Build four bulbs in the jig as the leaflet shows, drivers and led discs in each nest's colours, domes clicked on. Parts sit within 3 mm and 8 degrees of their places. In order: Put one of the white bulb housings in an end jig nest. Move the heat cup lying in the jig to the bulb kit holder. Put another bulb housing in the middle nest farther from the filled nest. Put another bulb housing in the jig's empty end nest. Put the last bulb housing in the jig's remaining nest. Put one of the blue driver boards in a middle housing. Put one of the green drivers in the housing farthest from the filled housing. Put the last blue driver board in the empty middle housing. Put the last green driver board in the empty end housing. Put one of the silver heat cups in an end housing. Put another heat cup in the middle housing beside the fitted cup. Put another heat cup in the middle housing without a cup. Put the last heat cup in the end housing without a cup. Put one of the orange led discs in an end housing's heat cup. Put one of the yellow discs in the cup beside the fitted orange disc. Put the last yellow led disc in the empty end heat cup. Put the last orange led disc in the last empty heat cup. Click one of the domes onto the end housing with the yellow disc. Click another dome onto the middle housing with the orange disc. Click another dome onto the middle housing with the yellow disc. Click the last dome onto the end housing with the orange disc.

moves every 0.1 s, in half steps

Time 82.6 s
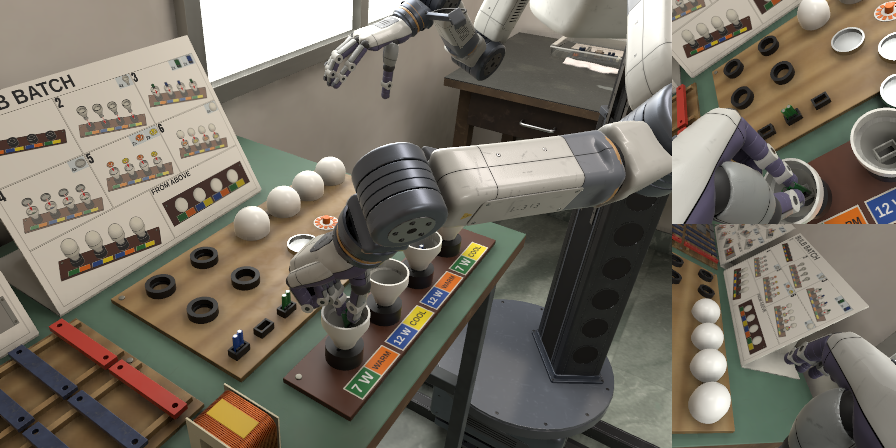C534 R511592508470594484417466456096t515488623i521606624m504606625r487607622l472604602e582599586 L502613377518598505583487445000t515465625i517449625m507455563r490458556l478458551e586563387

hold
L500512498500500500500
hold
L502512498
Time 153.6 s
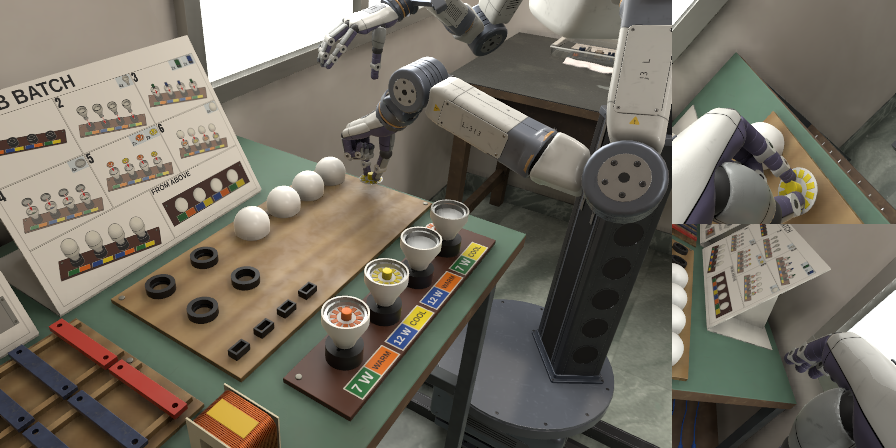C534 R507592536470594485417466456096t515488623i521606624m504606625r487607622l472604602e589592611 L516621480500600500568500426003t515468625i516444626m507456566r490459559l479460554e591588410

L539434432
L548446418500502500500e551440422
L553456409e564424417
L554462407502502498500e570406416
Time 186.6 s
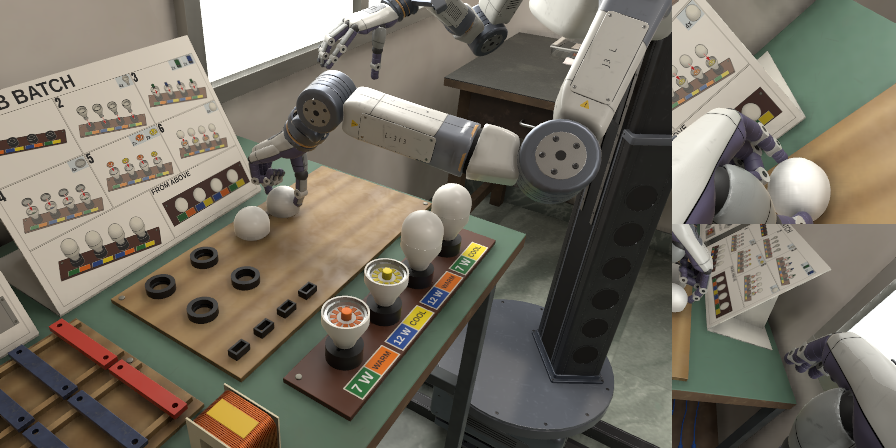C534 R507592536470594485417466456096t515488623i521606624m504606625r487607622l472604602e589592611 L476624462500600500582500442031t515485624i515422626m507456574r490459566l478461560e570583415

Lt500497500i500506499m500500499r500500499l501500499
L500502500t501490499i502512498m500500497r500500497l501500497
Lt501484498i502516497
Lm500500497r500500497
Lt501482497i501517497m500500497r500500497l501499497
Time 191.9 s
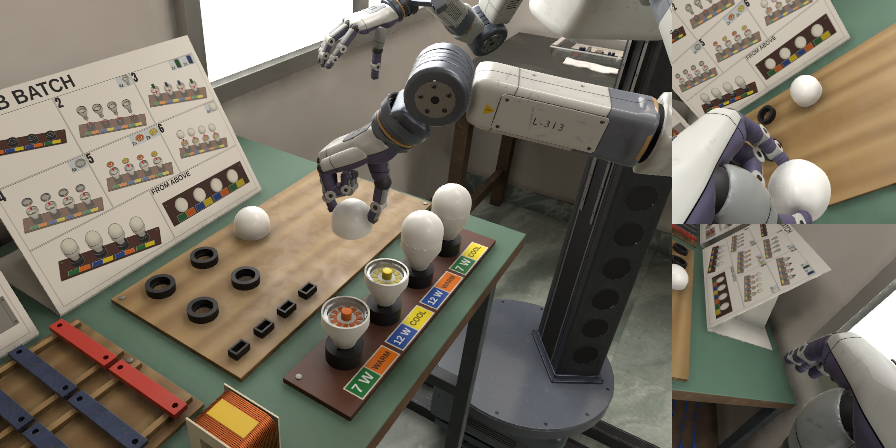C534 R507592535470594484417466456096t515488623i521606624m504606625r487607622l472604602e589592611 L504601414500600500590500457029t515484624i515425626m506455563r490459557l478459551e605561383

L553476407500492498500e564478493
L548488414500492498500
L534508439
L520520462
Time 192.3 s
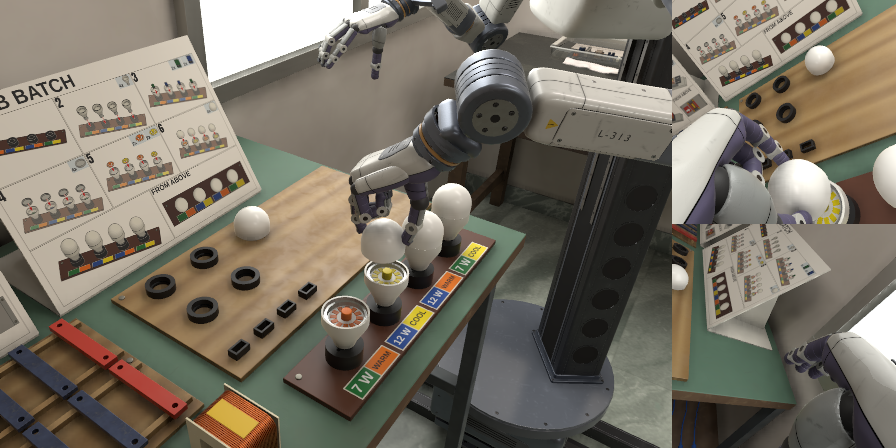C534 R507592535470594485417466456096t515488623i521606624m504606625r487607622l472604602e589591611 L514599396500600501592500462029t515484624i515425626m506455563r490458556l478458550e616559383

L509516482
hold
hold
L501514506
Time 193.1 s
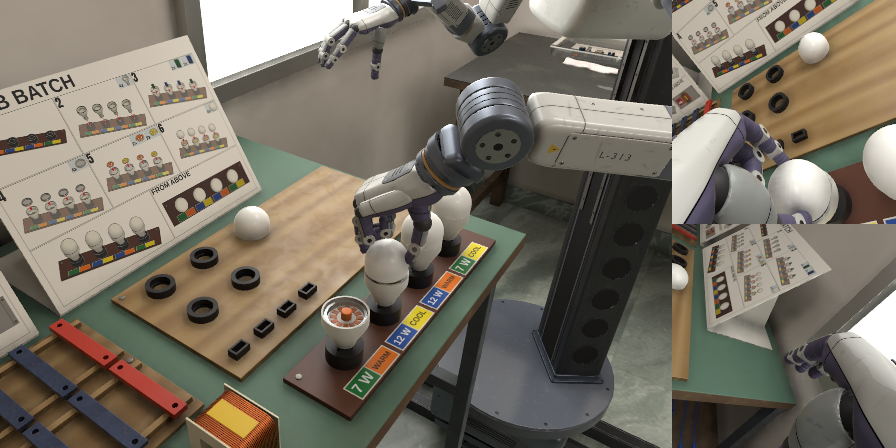C534 R507592535470594485417466456096t515488623i521606624m504606625r487607622l472604602e589592611 L515606396500600500593500462029t515484624i515425626m506455563r490458556l478458550e618561385

L500520500
L500522500
L502528500
L502528500
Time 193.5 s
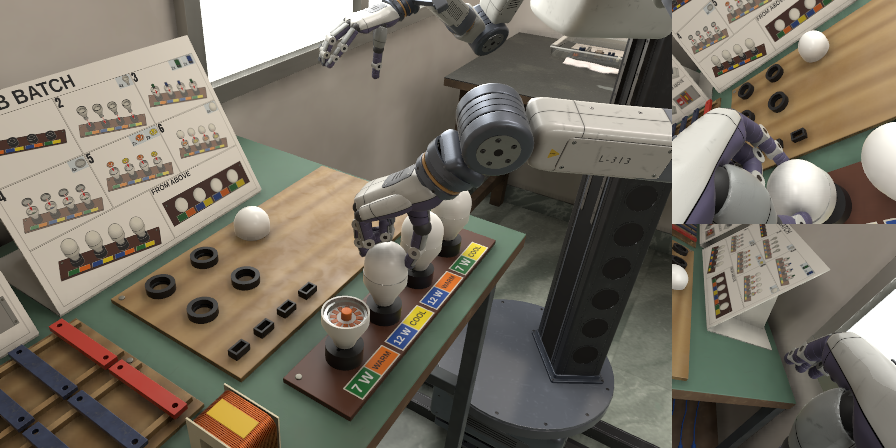C534 R507592536470594484417466456096t515488623i521606624m504606625r487607622l472604602e589591611 L515607396499600500593501463029t515485624i515426625m506455563r490458556l478458550e618562386

hold
L502516498
L502506498
L502498500
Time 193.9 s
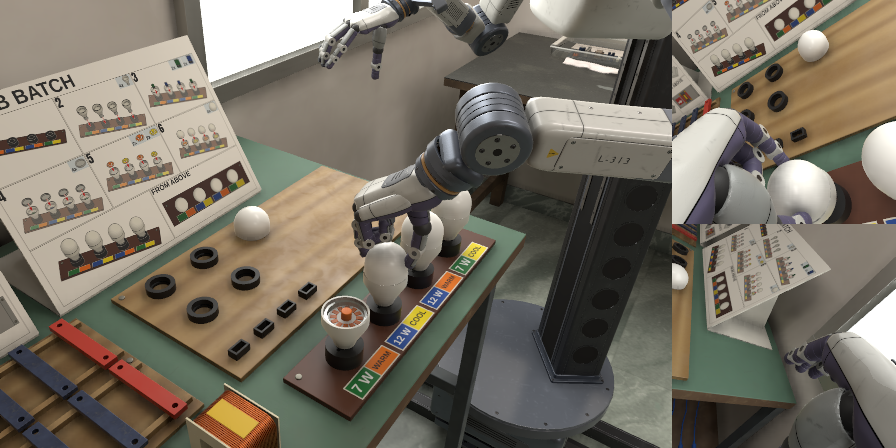C534 R507592536470594485417466456096t515488623i521606624m504606625r487607622l472604602e589592611 L515606396500600500593500462029t515485624i515426625m506455563r490458556l478458550e618562386

L502492500
L502492500
hold
hold
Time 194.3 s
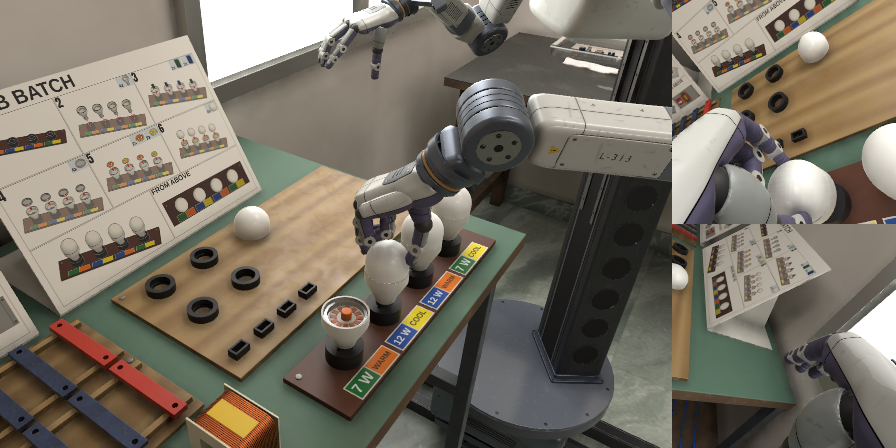C534 R507592536470594485417466456096t515488623i521606624m504606625r487607622l472604602e589592611 L515605396500600500593500462029t515484624i516426626m506455563r490458556l478458550e618561385

hold
hold
L500504500t501492499i501509498
L500506500t499500500i500501500
Lt500502500i500498500
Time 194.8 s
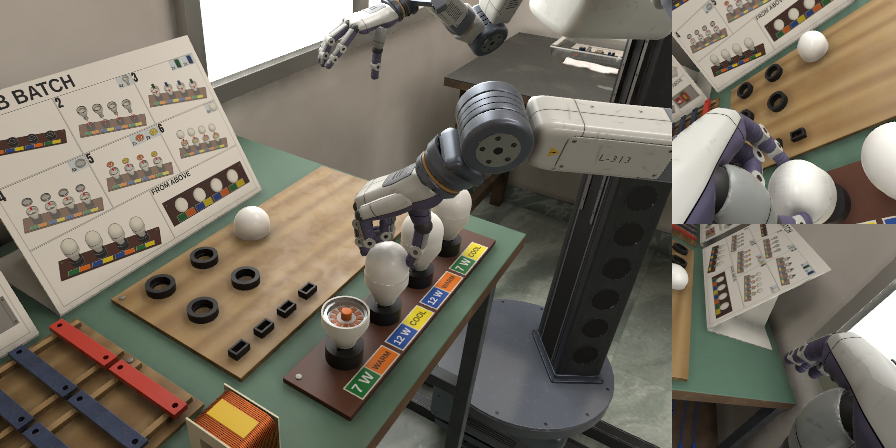C534 R507592536470594485417466456096t515488623i521606624m504606625r487607622l472604602e589591611 L515606396500600500593500462031t515486624i516425626m506455563r490458556l478458550e618562385

Lt500504500i500496500
Lt500509500i500488500m500501503r500501502l500501501
L500496500t501509500i500488500m500500506r500503503l501502505
L500476502t500504500i499493500m500500506r500501506l500502504
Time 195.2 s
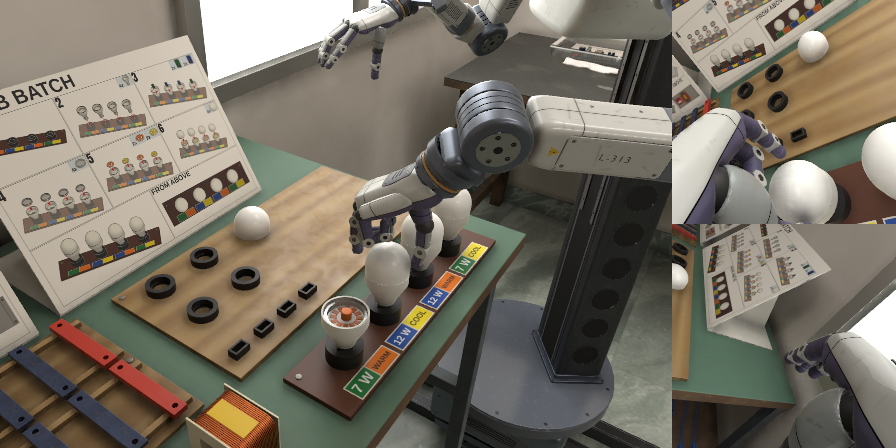C534 R507592535470594485417466456096t515488623i521606624m504606625r487607622l472604602e589591611 L515606396500600500593500462043t515493624i515415626m506456566r490459558l478459552e618562385

L495452505m500500506r500501504l501502506
L472438525t500498500i500501500m500501505r500500503
L448442550500498500500t500499500i501500500m500501504r500500502l501501504
L431474567i500499500m500500503r500500502
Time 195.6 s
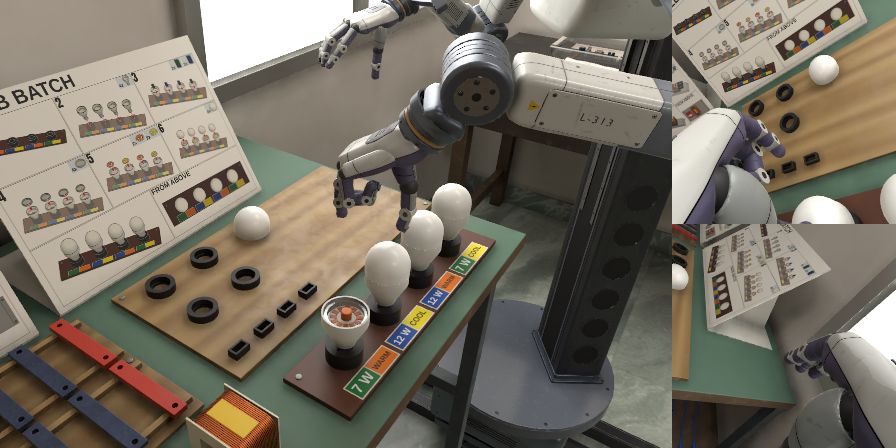C534 R507592535470594485417466456096t515488623i521606624m504606625r487607622l472604602e589592611 L510595401500600500593500463043t515493624i515413626m506457573r490460562l479461558e612557382

L420506577500496500500t500501500r500500502
L418528578500496500500r500500502
L419534580r500500502
L417540582500496502500
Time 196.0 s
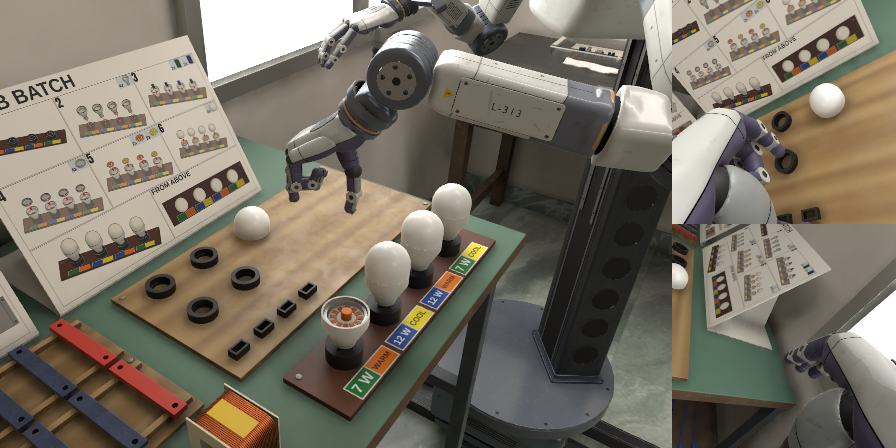C534 R507592535470594485417466456096t515488623i521606624m504606625r487607622l472604602e589592611 L492600418501600500594499465045t515494624i515412626m506456574r490460565l479461559e594560384

L417540582
L417538582
L419538580500498500500
L423540579500496500500
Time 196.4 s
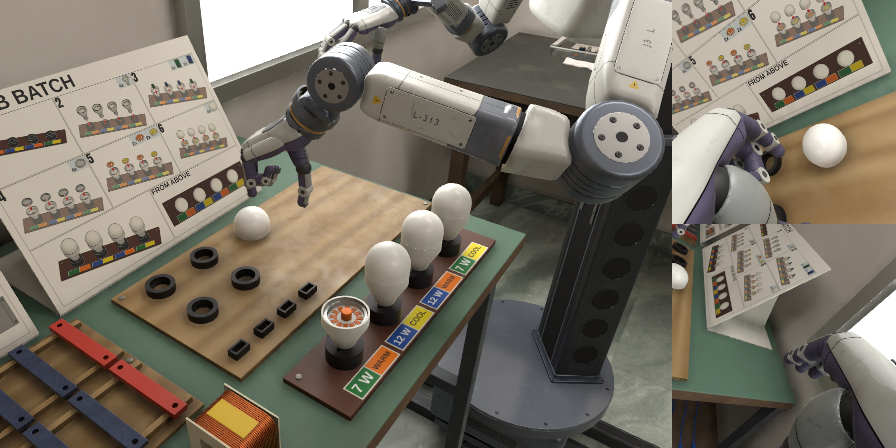C534 R507592535470594485417466456096t515488623i521606624m504606625r487607622l472604602e589592611 L475608434501600500594499467045t515494624i515412626m506456574r490460566l479461559e576572398

L428542574500496502500
L445542557
L462536537
L483522517
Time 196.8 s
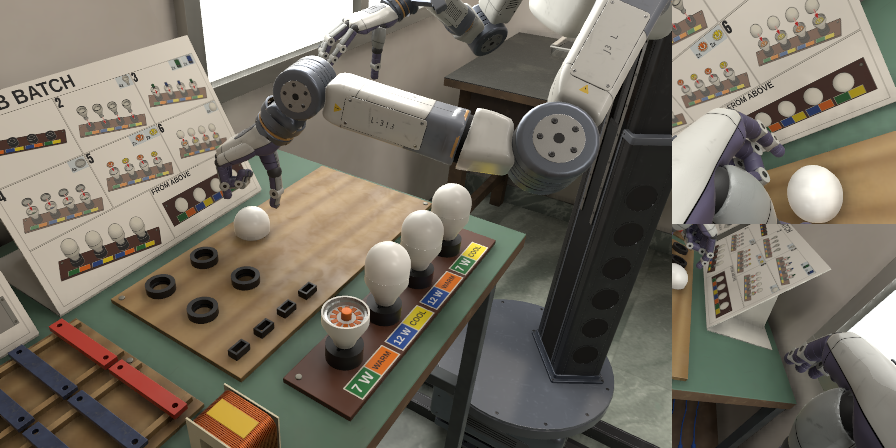C534 R507592536470594485417466456096t515488623i521606624m504606625r487607622l472604602e589592611 L465615445500600500595500468045t515494624i515412626m506456574r490460566l479461559e565576410

L495508505
hold
hold
hold
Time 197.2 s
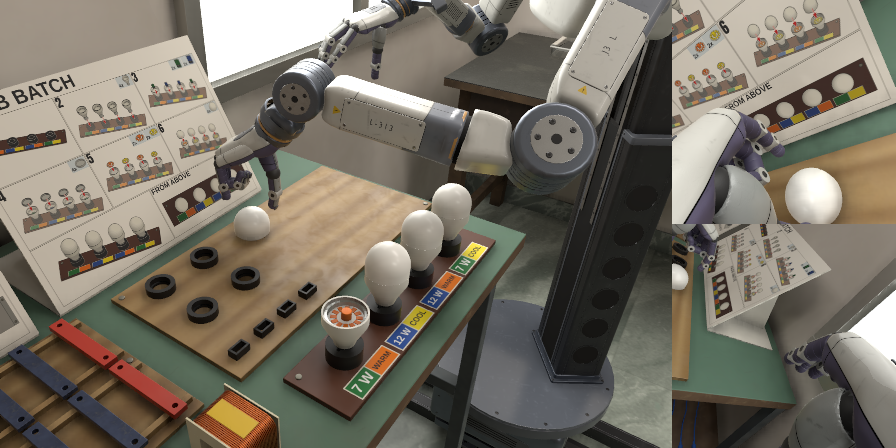C534 R507592535470594485417466456096t515488623i521606624m504606625r487607622l472604602e589591611 L465616445500600500595500468045t515494624i515412626m506456574r490460566l479461559e564577411

L500516498500498500500
L502532498
L502540500
L500534500t500494500i500505500
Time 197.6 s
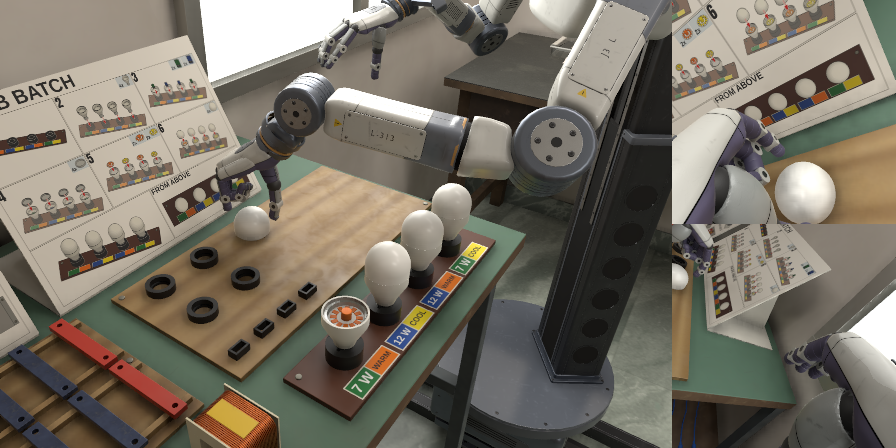C534 R507592535470594485417466456096t515488623i521606624m504606625r487607622l472604602e589592611 L465621445500600500595500469045t515494624i515412626m506456574r490460566l479461559e565578411

L500524500t500488500i500511500
L500512500t500488500
Lt500490500i500511500
Lt500502500i500501500
Lt500497500i501507499m500500499
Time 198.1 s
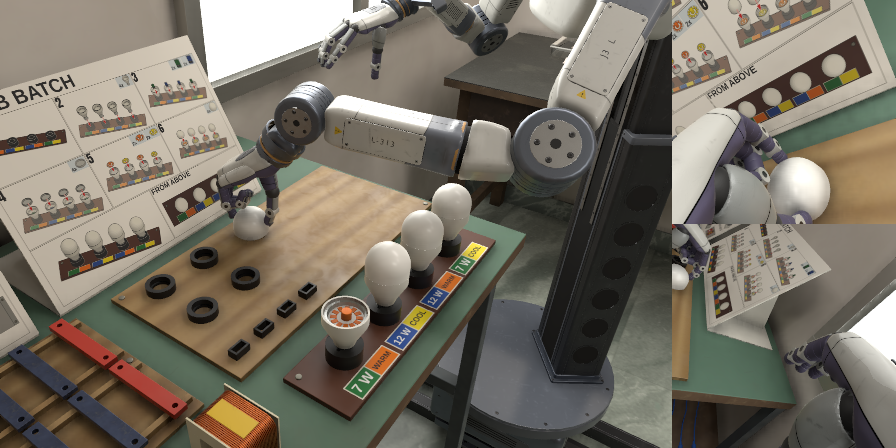C534 R507592536470594485417466456096t515488623i521606624m504606625r487607622l472604602e589591611 L465624445500600500595500469031t515485625i514422626m506456574r490460566l479461559e566579412

Lt501490499i502513498m500500497r500500497l500499498
Lt501484498i502516497l501500497
L502490498t501484497m500500497r500500497
L505472493t501481497i501517497m500500497r500500497l501499497
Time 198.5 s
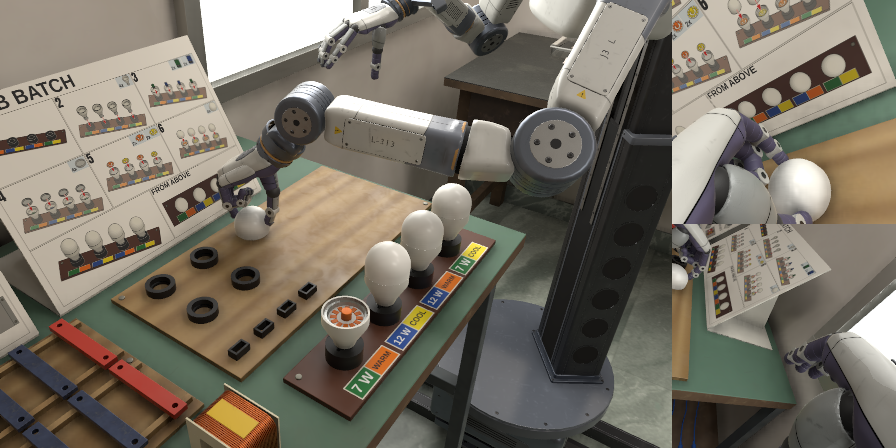C534 R507592536470594485417466456096t515488623i521606624m504606625r487607622l472604602e589592611 L465623445500600500595500469029t515484624i515424625m506456571r490460563l479461557e566579412

L513454473500498500500m500500497r500500497l501500497
L527448444m500500497
L541452422500496500500m500500497r500499497l500500498
L547460410500494500500
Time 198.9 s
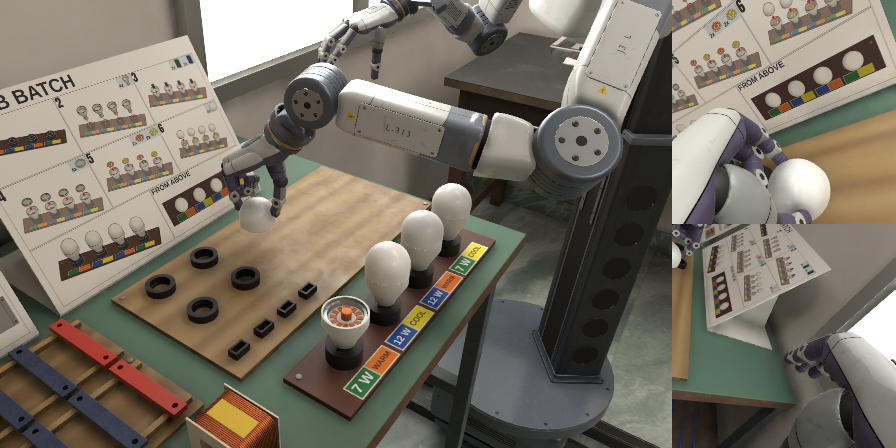C534 R507592536470594484417466456096t515488623i521606624m504606625r487607622l472604602e589591611 L469615437500600500595500470028t515483624i514424625m506456568r490460560l480461554e571575404

L549466408t501483497m500500497r500499498l500499498
L548468406500496500500
L548470406500494498500i503517497m500500497r499499498l500499499
L550470406500494498500
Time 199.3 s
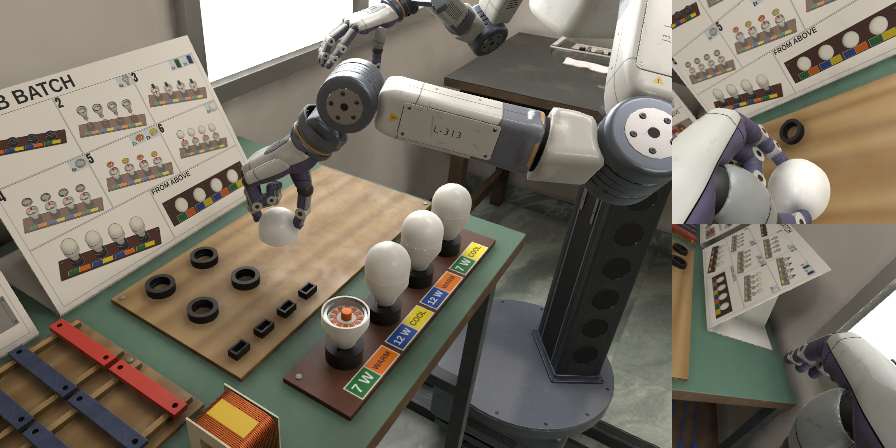C534 R507592536470594484417466456096t515488623i521606624m504606625r487607622l472604602e589591611 L480607416500600500597500474028t515483624i514424625m506456564r490459557l479460552e583568392

L550470404502494500500e559458455
L550470406502494500500m500499499r500498499l500499499
L550472404500494500500
L548472406
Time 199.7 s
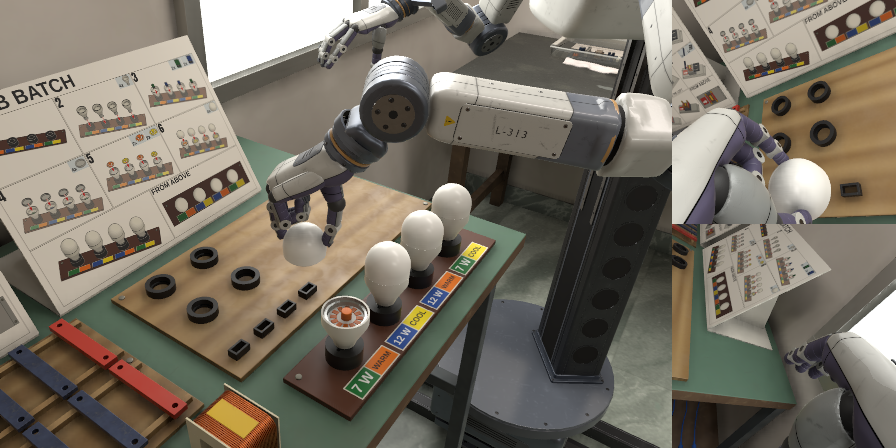C534 R507592535470594484417466456096t515488623i521606624m504606625r487607622l472604602e589592611 L490601397500600500598501478028t515483624i516425625m506455563r490457556l478459551e595558383

L548476406500496498500
L547484408500494498500
L541498422500494500500
L529516448
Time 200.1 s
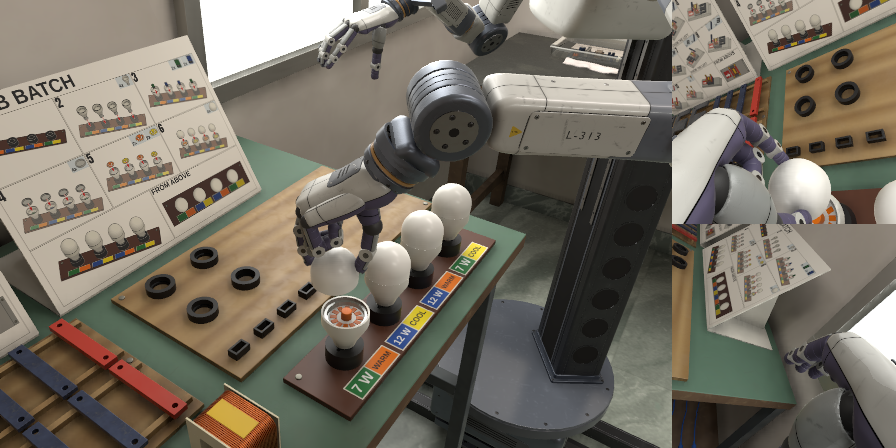C534 R507592535470594484417466456096t515488623i521606624m504606625r487607622l472604602e589592611 L500598379500600500598500482029t515483624i516425625m506455562r490457556l478458551e604551379

L515520471
hold
L500504498
hold
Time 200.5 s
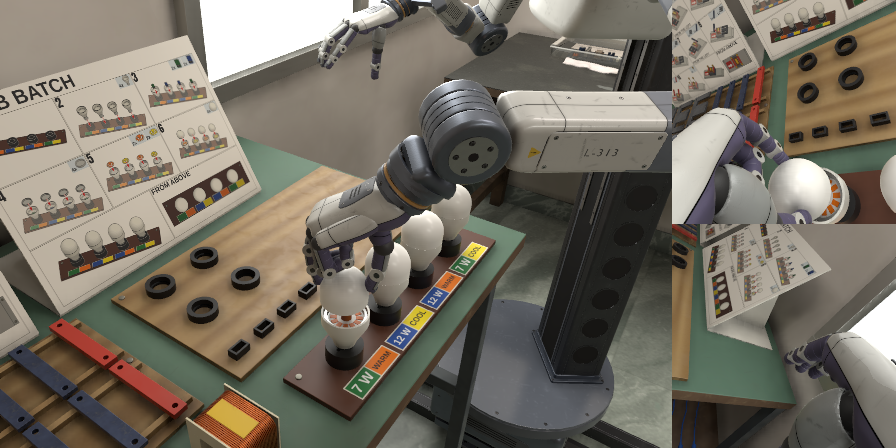C534 R507592536470594485417466456096t515488623i521606624m504606625r487607622l472604602e589592611 L502600375500600500598500482029t515483624i516425625m506455562r490457556l478458551e606552379

hold
L501514504499500496500
L501526508497500494500
L501528506
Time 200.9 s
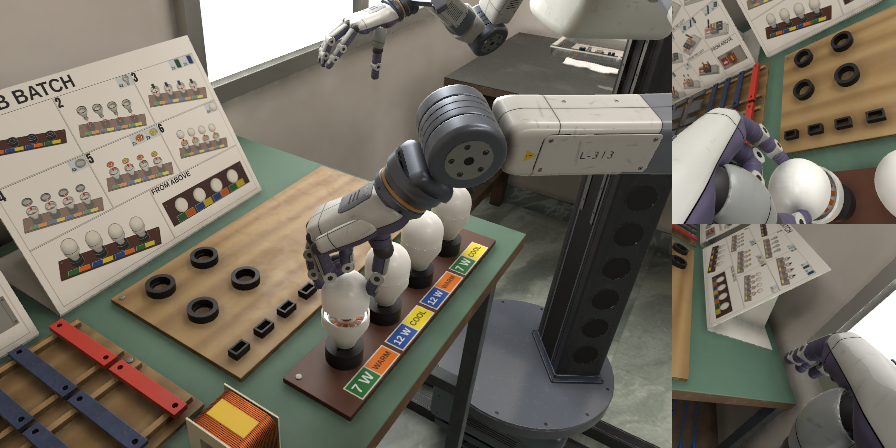C534 R507592535470594485417466456096t515488623i521606624m504606625r487607622l472604602e589592611 L502603376502600499598498482029t515483624i516425625m506455562r490457556l478458551e605552379

L501522504500500498500
L500518500
L500518500
L500522500
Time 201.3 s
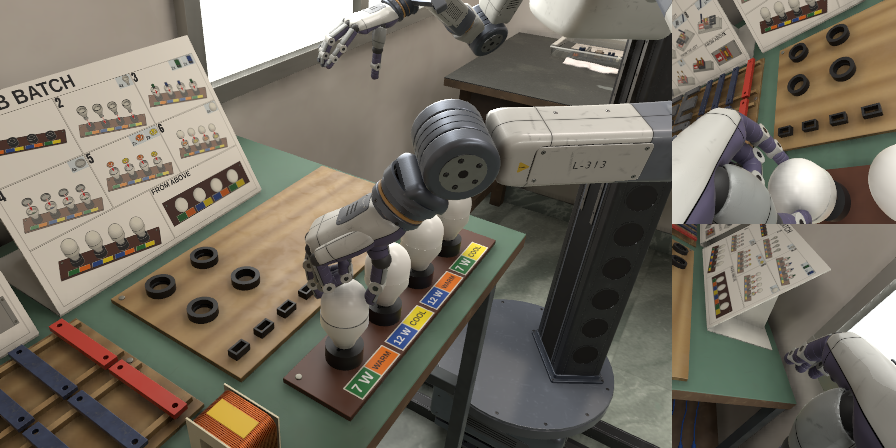C534 R507592536470594485417466456096t515488623i521606624m504606625r487607622l472604602e589592611 L502606376502600499598498482029t515483624i516424625m506455562r490457556l478458551e605554380

L502528500
L502528500t502483497i501517497
hold
L504518497
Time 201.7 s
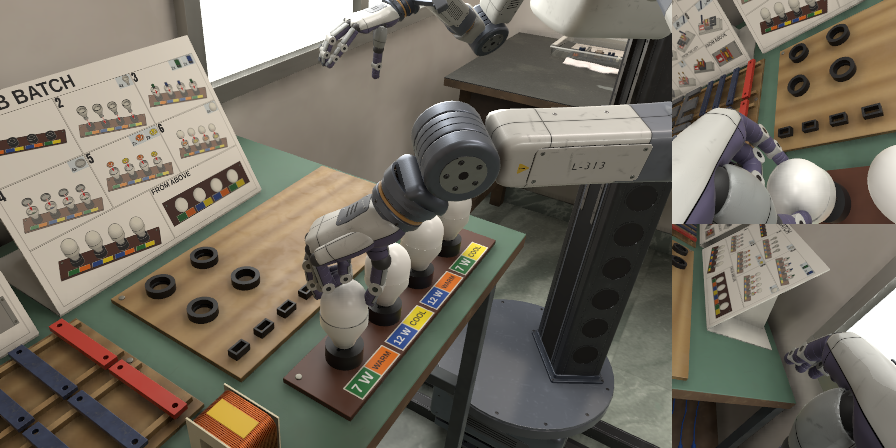C534 R507592536470594484417466456096t515488623i521606624m504606625r487607622l472604602e589592611 L501606376501600499598498482029t515484624i515425625m506455562r490457556l478458551e604554380

L504508497
L504500499
L502494500
hold
